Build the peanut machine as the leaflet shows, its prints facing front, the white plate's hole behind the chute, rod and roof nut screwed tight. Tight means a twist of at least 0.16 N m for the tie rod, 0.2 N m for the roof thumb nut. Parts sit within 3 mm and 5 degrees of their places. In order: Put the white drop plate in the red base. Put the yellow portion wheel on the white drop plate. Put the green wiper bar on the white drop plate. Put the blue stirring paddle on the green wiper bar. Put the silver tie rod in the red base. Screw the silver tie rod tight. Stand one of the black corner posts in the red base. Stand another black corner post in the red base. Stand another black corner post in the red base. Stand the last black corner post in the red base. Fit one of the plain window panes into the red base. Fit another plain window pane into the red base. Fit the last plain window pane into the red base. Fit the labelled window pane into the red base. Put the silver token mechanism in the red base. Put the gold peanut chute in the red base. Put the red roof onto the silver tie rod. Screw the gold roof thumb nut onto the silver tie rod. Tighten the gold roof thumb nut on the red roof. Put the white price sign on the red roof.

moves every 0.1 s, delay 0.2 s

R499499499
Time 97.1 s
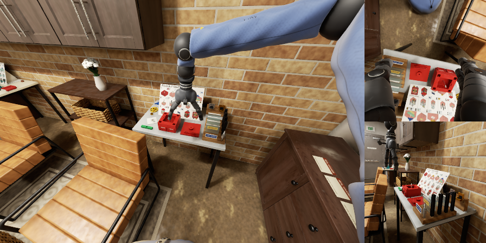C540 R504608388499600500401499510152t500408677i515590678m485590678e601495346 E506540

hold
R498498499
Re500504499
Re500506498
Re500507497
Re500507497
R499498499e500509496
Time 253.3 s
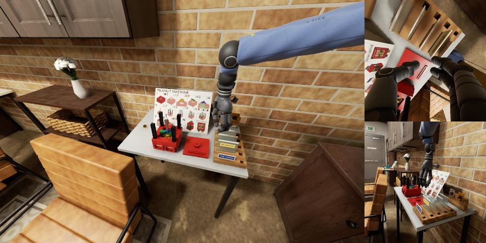C537 R552606379501600492523492403026t500475676i515523678m485524678e634488326 E504537

R524508502500519499500e525511485
R524507502500518499500e525512485
R523507502499517500500e526513484
R520506502500515500500
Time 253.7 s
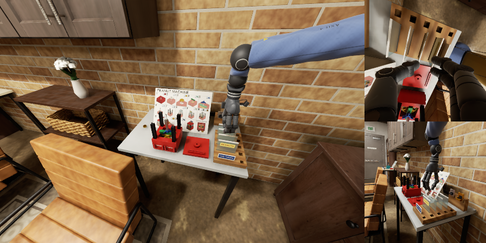C537 R565609380498600491491491401026t500475676i515523678m485524678e643493321 E504537

R516505502500513499500
R508503501
R501501501500502500500
hold
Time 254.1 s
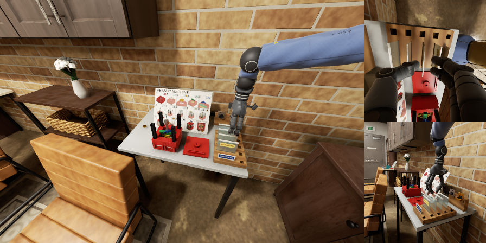C537 R570611381497600491477491403026t500475676i515523678m485524678e648496318 E504537

R499500500
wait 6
R498500500
hold
hold
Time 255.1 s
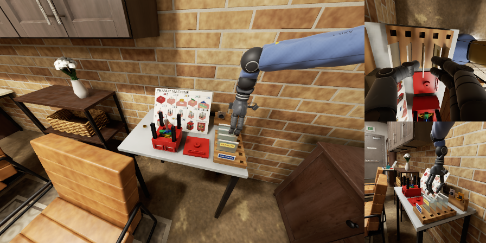C537 R570611381497600492476491403026t500475676i515523678m485524678e648496318 E504537

hold
R500508500t500504500i500496500m500495500
R500517500
R499521501t500504500i500496500
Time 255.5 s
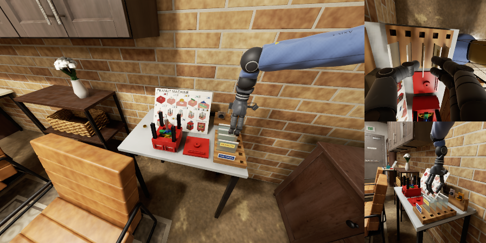C537 R570612381497600492476491403024t500476676i515523678m485523678e648497318 E504537

R499519501t500504499i500497499m500497499
R499515500501500500500t500501500i500499500m500499500
R499512500t500503499i500497499m500497499e507506496
R499507500t500499501i500500501m500500501
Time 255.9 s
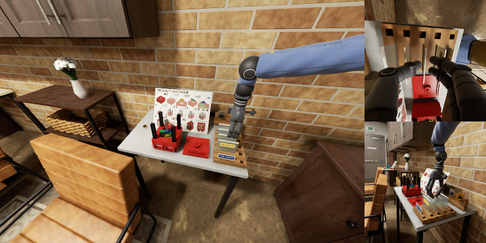C537 R570621380497600492476491403015t500481676i515519677m485518678e649501321 E504537

Rt500502500i500499500m500498500
Rt500498501i500501501m500501501
Rm500501500
R499500501t500503500i500497500m500496500
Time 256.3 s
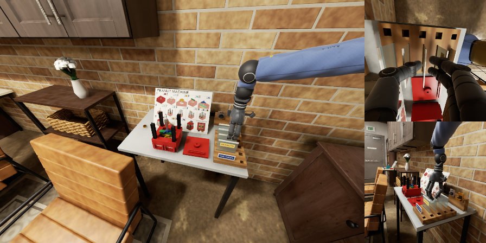C537 R570622380497600492476492403014t500481676i515518678m485517678e649501321 E504537

Ri500495500m500495500
Rt500505500i500495500m500495500
Rt500504500i500495500m500495500
Rt500504500i500495500m500495500
Rt500504500i500495500m500495500
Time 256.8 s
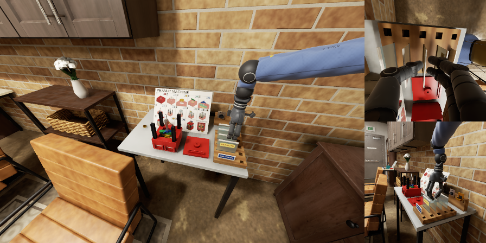C537 R570622381497600492476492403005t500486676i515513678m485512678e649501321 E504537

Rt500501500i500495500m500499500
Rt500503498i500497498m500496498
Rt500511495i500492496m500490496
Rt500519491i500487494m500485493
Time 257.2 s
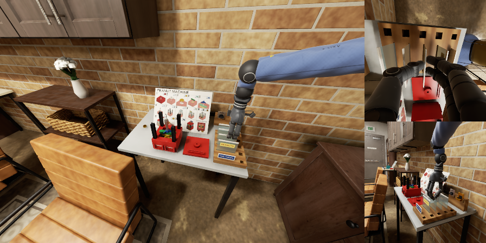C537 R570622381497600492476492403000t500487677i515510679m485510679e649501321 E504537

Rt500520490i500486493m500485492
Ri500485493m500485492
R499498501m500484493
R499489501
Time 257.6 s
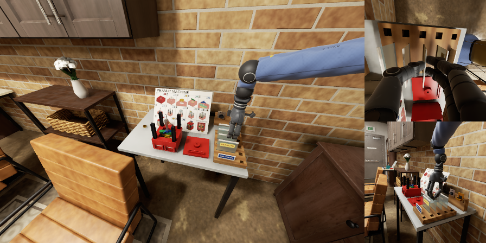C537 R570622380497600492476492403000t500489676i515509677m485508678e649501321 E504537

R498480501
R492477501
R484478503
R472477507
